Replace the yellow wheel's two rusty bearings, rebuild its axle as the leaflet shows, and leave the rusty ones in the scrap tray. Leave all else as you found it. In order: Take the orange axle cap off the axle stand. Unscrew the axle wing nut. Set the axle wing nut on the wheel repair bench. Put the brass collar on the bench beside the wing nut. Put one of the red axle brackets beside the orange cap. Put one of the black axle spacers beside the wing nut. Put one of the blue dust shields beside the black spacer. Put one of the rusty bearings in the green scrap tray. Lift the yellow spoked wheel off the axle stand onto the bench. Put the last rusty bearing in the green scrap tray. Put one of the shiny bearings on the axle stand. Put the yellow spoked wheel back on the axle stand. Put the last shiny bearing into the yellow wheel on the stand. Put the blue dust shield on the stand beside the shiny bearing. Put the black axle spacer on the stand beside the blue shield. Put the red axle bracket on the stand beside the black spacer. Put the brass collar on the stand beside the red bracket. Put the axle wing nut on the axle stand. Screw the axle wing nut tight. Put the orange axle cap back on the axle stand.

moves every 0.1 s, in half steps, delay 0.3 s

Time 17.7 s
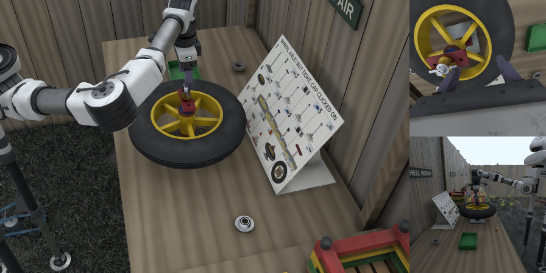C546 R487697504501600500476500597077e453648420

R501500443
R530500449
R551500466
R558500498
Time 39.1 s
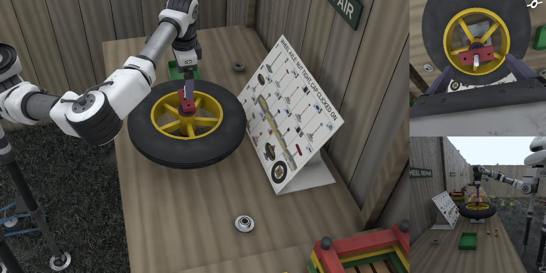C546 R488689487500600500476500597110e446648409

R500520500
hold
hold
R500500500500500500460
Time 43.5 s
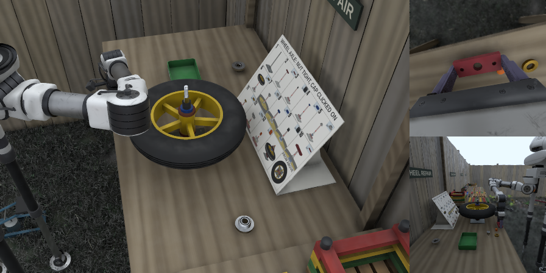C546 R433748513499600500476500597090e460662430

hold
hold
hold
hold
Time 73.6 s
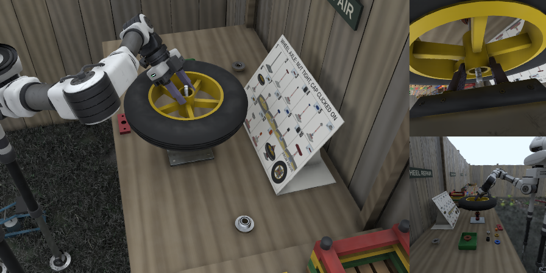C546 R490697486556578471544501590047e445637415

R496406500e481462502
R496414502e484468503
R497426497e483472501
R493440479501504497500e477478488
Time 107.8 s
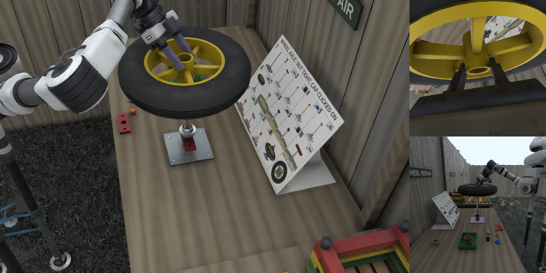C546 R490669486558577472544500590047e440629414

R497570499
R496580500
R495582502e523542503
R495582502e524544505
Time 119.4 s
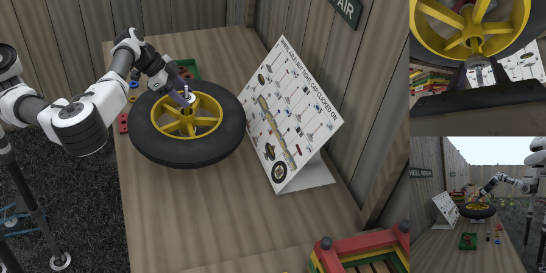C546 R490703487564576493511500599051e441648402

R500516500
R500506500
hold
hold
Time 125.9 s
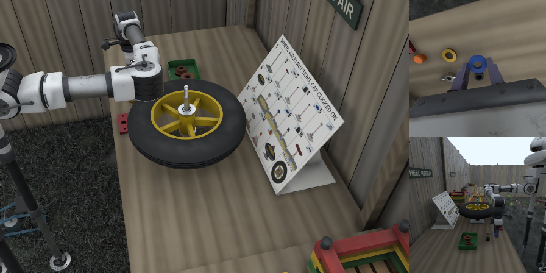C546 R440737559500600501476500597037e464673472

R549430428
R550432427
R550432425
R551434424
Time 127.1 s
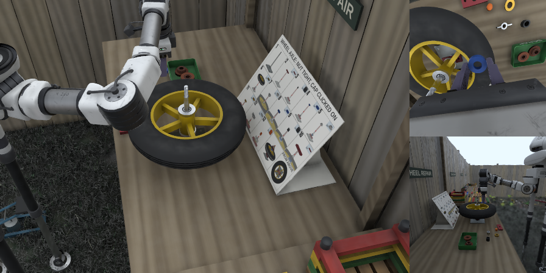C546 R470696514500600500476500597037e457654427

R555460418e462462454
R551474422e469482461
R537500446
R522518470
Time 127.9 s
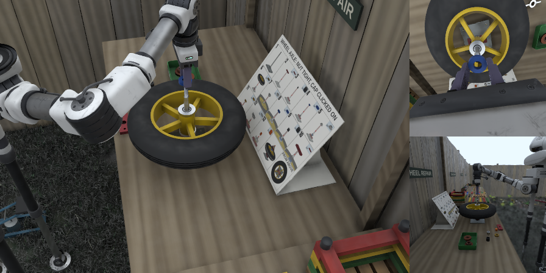C546 R488686487500600500476500597037e446646410

R498510501
R498520501
R500530500
R501538502
R500554500
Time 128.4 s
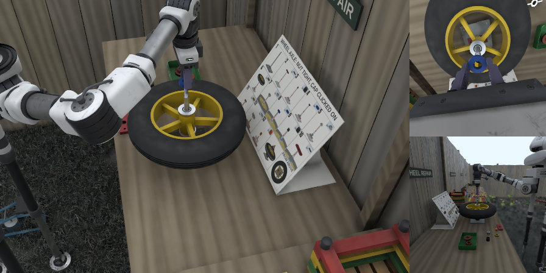C546 R488687487500600500476500597037e446647409

R502568499
R502574499
R500568500
R500550500
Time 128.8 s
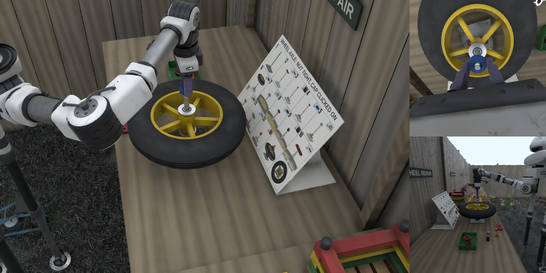C546 R488697487500600500476500597037e447652408

R500532500500500500521
R500514500
hold
R500500500
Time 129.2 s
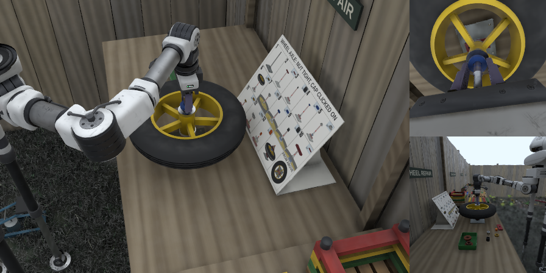C546 R489709487500600500476500597037e447658407

hold
hold
hold
hold
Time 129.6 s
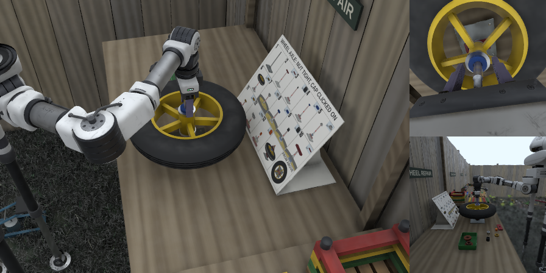C546 R488710487500600500476500597058e447658407

R500482500
R500458500
R500426500
R498402501
R497396503
R492408512
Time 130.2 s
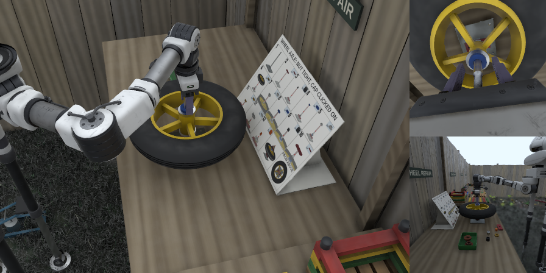C546 R488706487500600500476500597058e447656407

R479446542
R467488572500500500500
R459524589
R454544593500500500488
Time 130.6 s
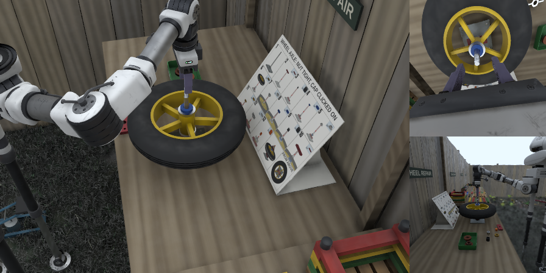C546 R487685489500600500476500597058e447645412

R455556595
R454562593
R456564592
R457564590
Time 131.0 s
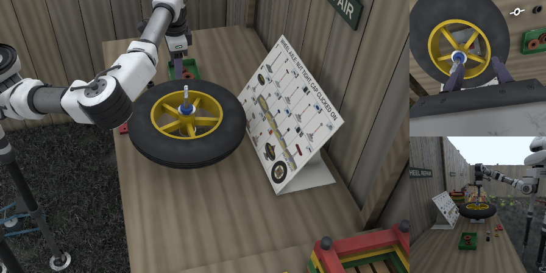C546 R479690507500600499476501597058e454646424

R459566589
R458568587
R458570587
R460570586
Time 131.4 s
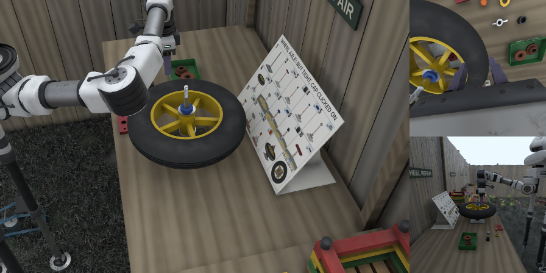C546 R469703526500600499476501597046e460650439

R459572584
R460574582
R461576579
R465572573
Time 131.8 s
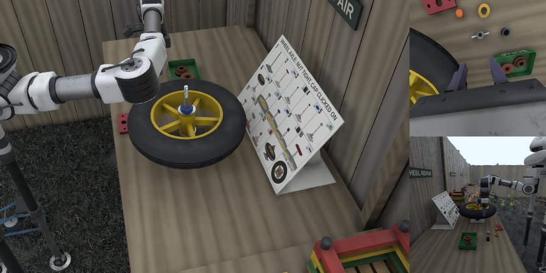C546 R461718545500600499476501597046e464657457

R474558554
R484542533
R493520514
hold
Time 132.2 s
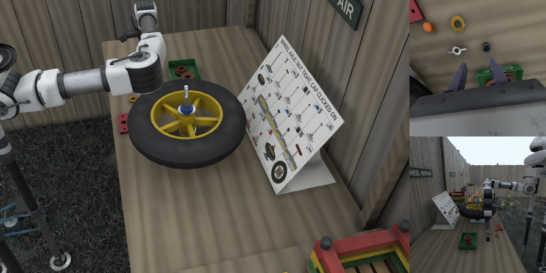C546 R453734561500600500476500597046e464664473

R500500500
hold
R500502500
R502514499
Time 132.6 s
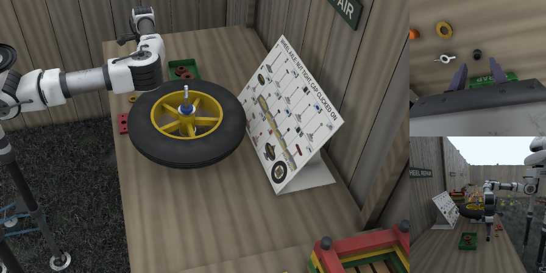C546 R452738563500600500476500597046e463666475

R501528497
R501548497
R502560499
R500554500
R500536500
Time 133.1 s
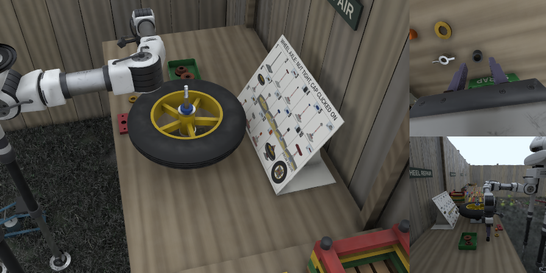C546 R452741563500600500476500597046e463667475

hold
R500504500
hold
R500500500500500500460
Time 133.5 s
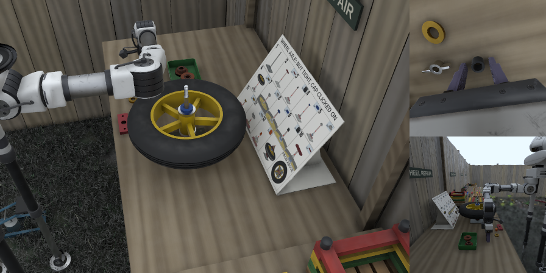C546 R452751563500600500476500597046e463673475

R500500500500500500460
R500500500500500500460
hold
hold
R500500500500500500467
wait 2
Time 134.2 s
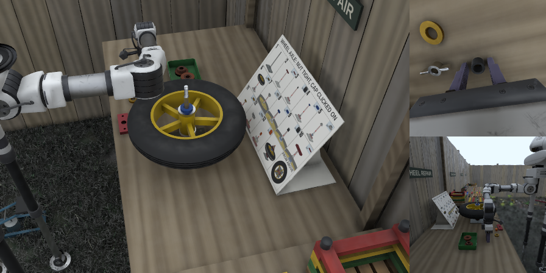C546 R452752563500600500476500597034e463673475

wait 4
R500482500
R501462497
R509440481
R518426461
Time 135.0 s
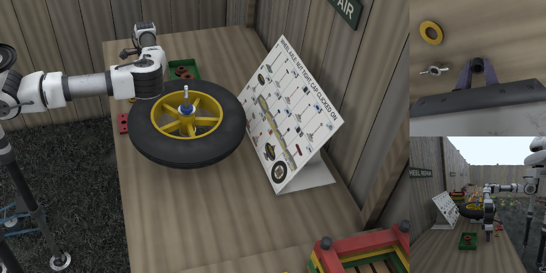C546 R452751563500600500476500597025e463673475

R529418443
R534420430
R538422424
R538422424
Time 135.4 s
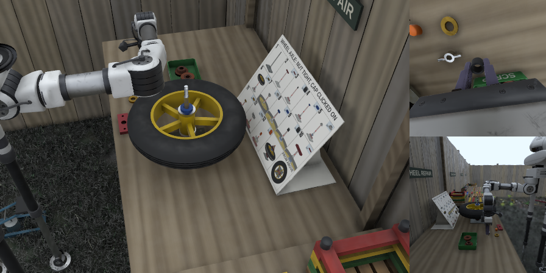C546 R455736556500600501476500597025e464664467

R537424422
R538426419
R538426419
R538428419
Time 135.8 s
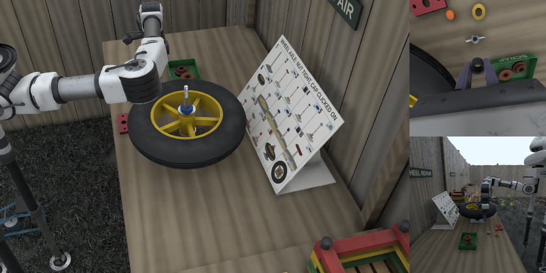C546 R463720540500600500476500597025e463655449

R538430419
R540430418
R541432416
R541434416
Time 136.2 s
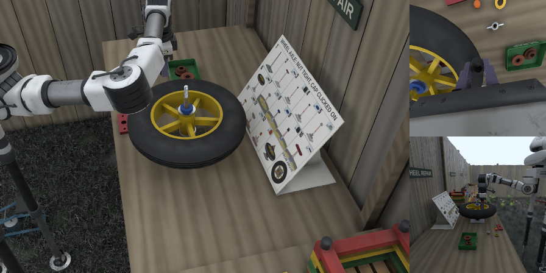C546 R471704523500600500476500597025e458649433

R542438413
R543442410
R543454410
R539468417
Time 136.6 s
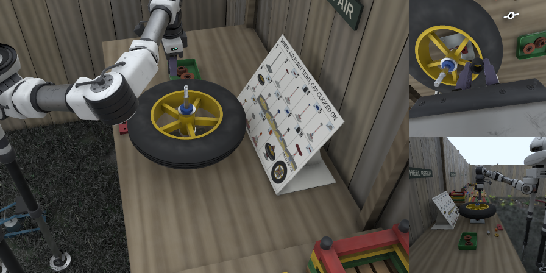C546 R480690505500600500476500597025e451644420

R528494441
R516516468
R508518488
hold
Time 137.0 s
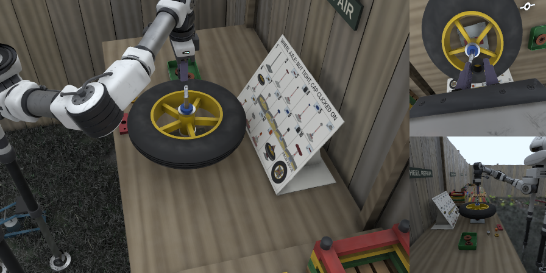C546 R487683490500600500476500597025e447644412

hold
hold
R501512502
R501526502
R501542502
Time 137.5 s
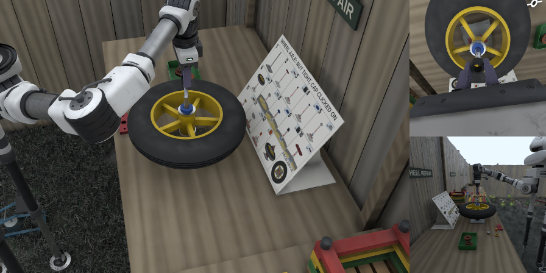C546 R488686487500600500476500597025e445645409

R500554500
R500572500
R500580500
R500566500
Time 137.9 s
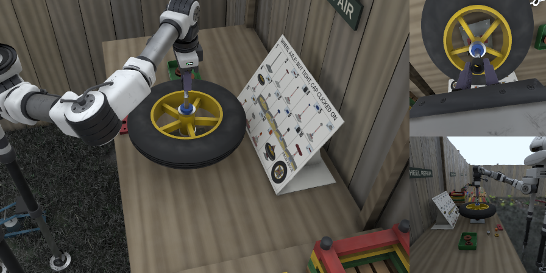C546 R488692487500600500476500597025e446649409

R500542500500500500521
R500520500
hold
hold
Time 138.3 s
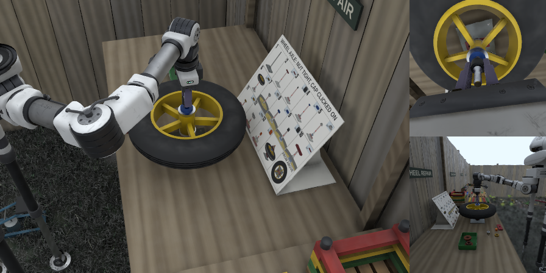C546 R488705487500600500476500597025e447655407

hold
hold
hold
hold
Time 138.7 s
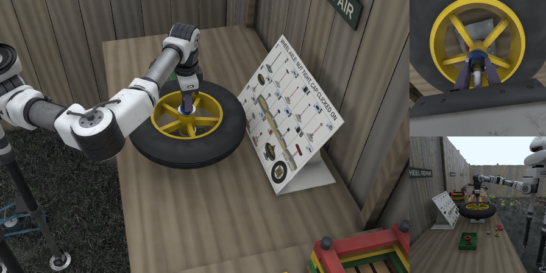C546 R488708487500600500476500597038e447656407

R500484500
R500464500
R500434500
R498410501
R493408503
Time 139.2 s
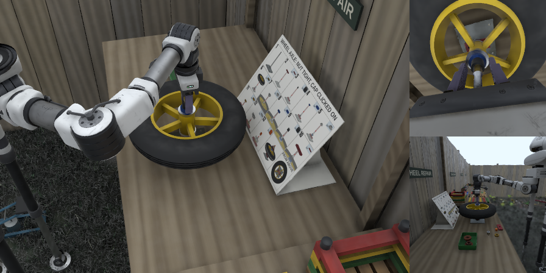C546 R488706487500600500476500597046e447654407

R482420508
R453442521
R424464536e491468504
R406484545e493474503
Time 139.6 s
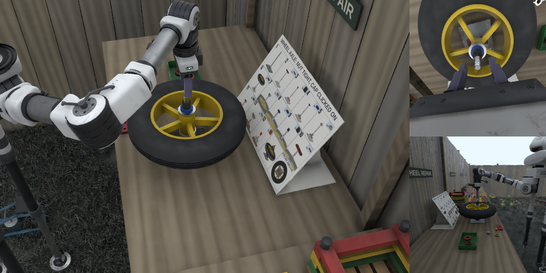C546 R487689488500600500476500597046e446646409

R401498547500500500540e497478508
R401514547500500500540e500484511
R402528546500500500540
R408544544501500502540
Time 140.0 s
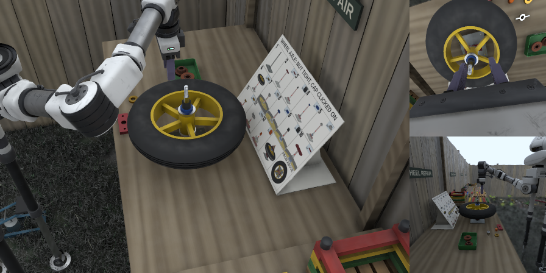C546 R474682494500600500476500597046e444641410

R415558540501500502540
R424572536501500502540
R433582532501500502540
R446592526501500502540
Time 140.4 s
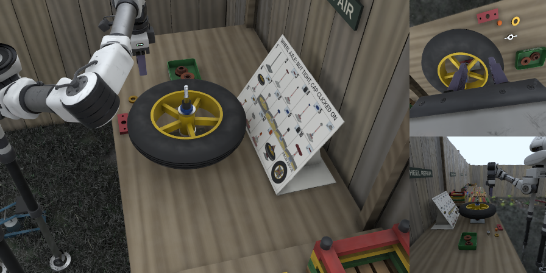C546 R452689504501600499476501597046e447639415

R457600522502500499540
R467604515502500499529
R474606511
R484606509
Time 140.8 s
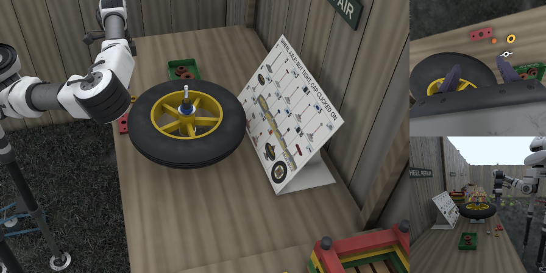C546 R440704510500600499476501597082e451642420

R489600505500500500500
R495576502
R498550501
R500524500
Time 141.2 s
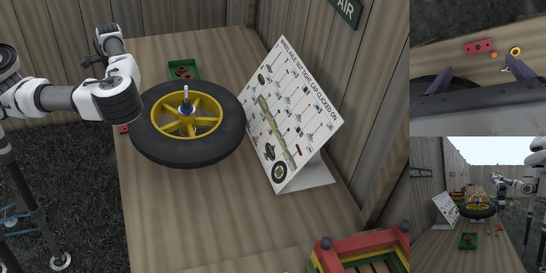C546 R434729512500600500476500597110e457652428

R502508499
hold
hold
R500512500
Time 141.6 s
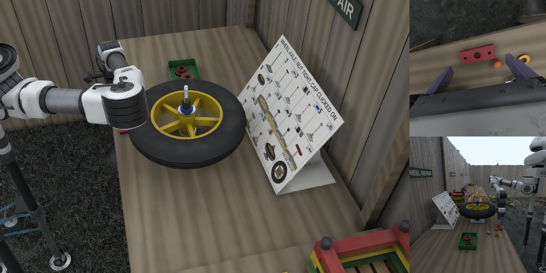C546 R433738513500600500476500597110e458656429

R499528498
R499548498
R502560499
R502552499
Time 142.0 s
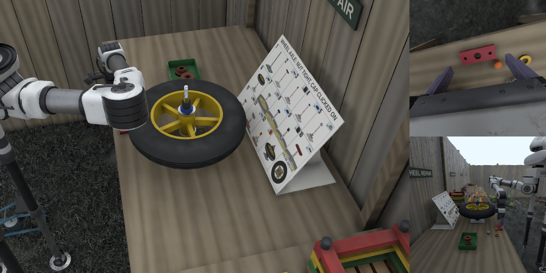C546 R433740512500600500477500597110e459656429

R500534500
R498516501
hold
hold
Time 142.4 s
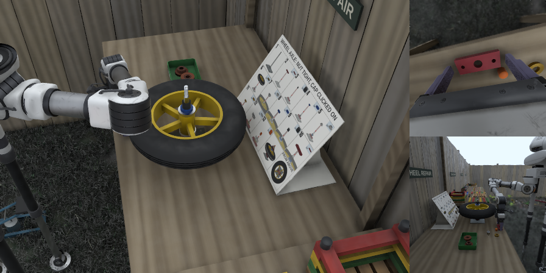C546 R433751512500600500476500597110e460663431

R502500499500500500460
R501500497500500500460
R500500500500500500460
hold
R500500500500500500460
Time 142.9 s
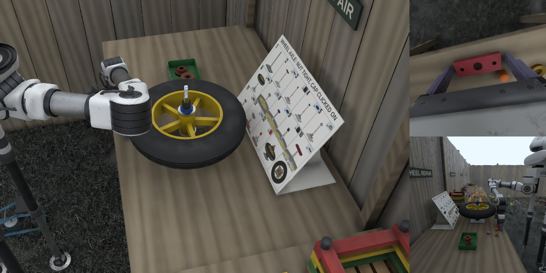C546 R433752512500600500477500597110e460663431

R500500500500500500460
R500500500500500500490
R500500500500500500490
R500500500500500500490
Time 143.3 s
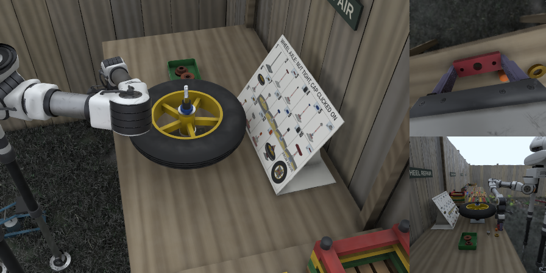C546 R433752512500600500476500597090e460663431

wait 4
R500484500
R500464500
R500432500
R502406499
R505392498
R509390496
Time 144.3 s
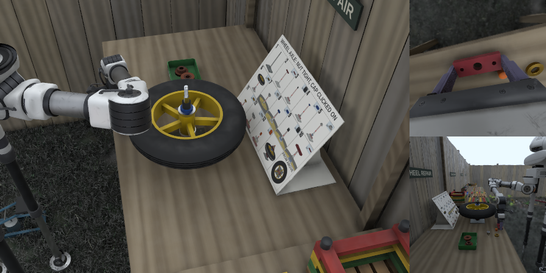C546 R433749512500600500476500597090e460661431

R515390493
R522390490
R531394486
R536398482
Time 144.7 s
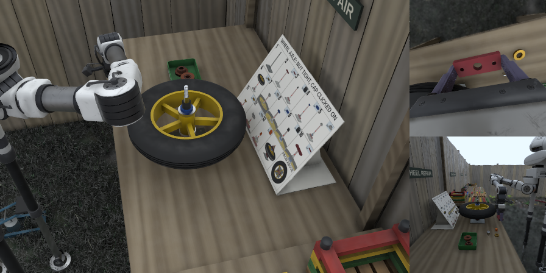C546 R434728512500600500476500597090e456649426

R545404478e483498468
R557410475e492518473
R569420469
R576430464
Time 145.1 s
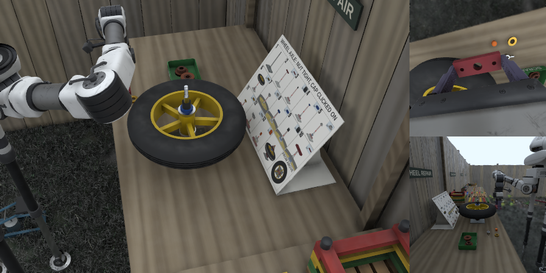C546 R440705509500600500476500597090e450641419

R583442460e480486476
R590458457e482486480
R597474456e489496485
R598486456e498510490
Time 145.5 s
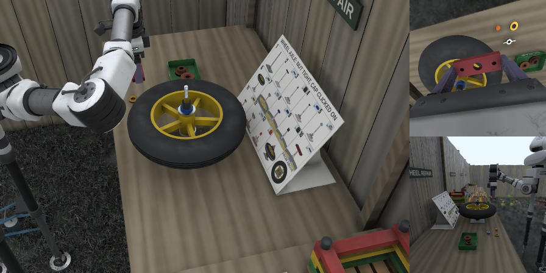C546 R456687502500600500476500597090e446642412

R596502455e501516493
R590516457e505518496
R567522470
R539522485
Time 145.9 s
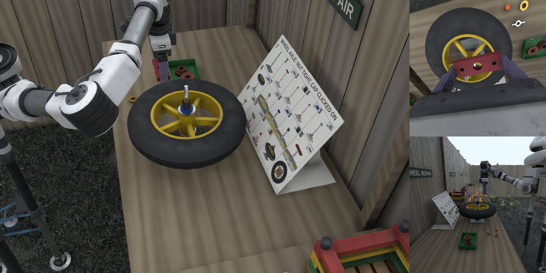C546 R473682494500600500476500597090e445642410

R517514494
hold
R500500500500500500500
hold
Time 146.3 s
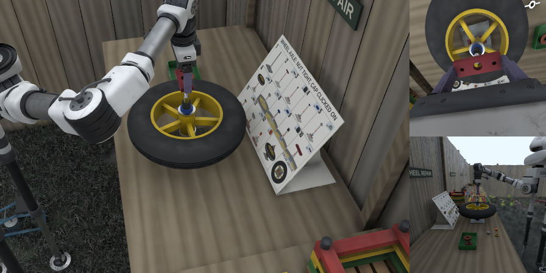C546 R488685487500600500476500597090e446646409

hold
hold
R498508501
R498518501
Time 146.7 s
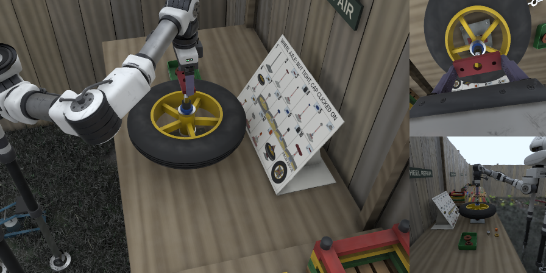C546 R489686487500600500476500597090e446646409

R500530500
R500538500
R500550500
R500558500
R500550500
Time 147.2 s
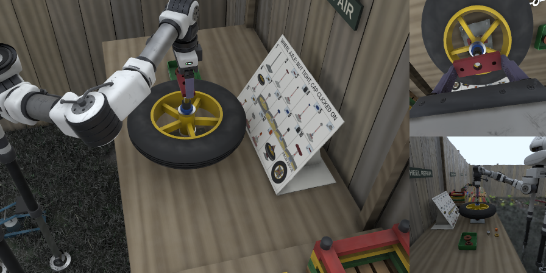C546 R488691487500600500476500597090e446649409

R500532500500500500520
R500514500
hold
hold
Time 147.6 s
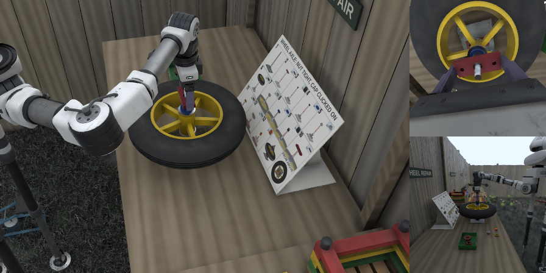C546 R488702487500600500476500597090e447654407

hold
hold
hold
hold
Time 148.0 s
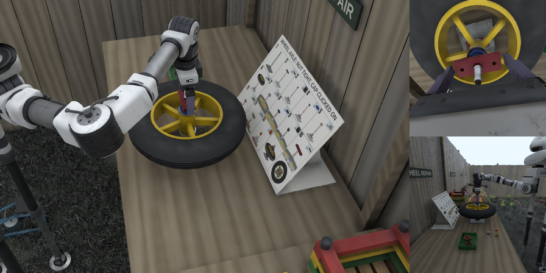C546 R488703487500600500476500597110e447654407

R500482500
R500460500
R498432501
R495418504
R483436521
